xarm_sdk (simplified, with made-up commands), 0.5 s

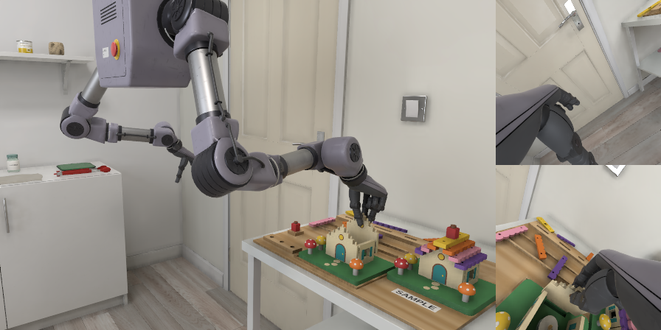R 423 -393 913, 5 0 -100, 100 -1 5, 2, tips 14 38 124, 21 55 126, 5 55 125, -12 42 55, -28 40 51. L 329 387 892, 0 1 -100, -100 0 0, 96, tips 15 12 123, 26 -105 124, 5 -106 125, -16 -106 122, -40 -102 103. Base. Camera -385 -980 1237, 58 79 -18, 81 -59 1
right.set_servo_cartesian([423.0, -393.4, 913.4, 177.3, 0.0, 89.3])
right.set_gripper_position(18)
right.move_thumb(14.3, 37.8, 124.2)
right.move_index(21.1, 54.7, 125.9)
right.move_middle(5.0, 54.9, 125.1)
right.move_ring(-11.7, 42.4, 55.4)
right.move_little(-27.7, 39.9, 50.8)
left.set_servo_cartesian([328.8, 386.9, 891.7, 179.9, 0.4, -90.0])
left.set_gripper_position(850)
left.move_thumb(15.0, 12.0, 123.1)
left.move_index(25.9, -105.4, 124.4)
left.move_middle(5.0, -106.2, 125.3)
left.move_ring(-16.1, -106.3, 121.7)
left.move_little(-39.7, -102.0, 103.2)
base.move(0.0, 0.0, 0.0)

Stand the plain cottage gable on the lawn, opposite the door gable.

right.set_servo_cartesian([419.6, -393.3, 912.7, 178.0, 1.1, 89.6])
right.set_gripper_position(0)
right.move_thumb(18.3, 65.8, 111.4)
right.move_index(20.1, 37.6, 118.3)
right.move_middle(5.0, 43.0, 119.2)
right.move_ring(-11.6, 42.5, 55.4)
right.move_little(-27.5, 40.0, 50.7)
left.set_servo_cartesian([328.7, 386.6, 891.6, 179.9, 0.4, -90.0])
base.move(0.0, -0.1, 0.0)
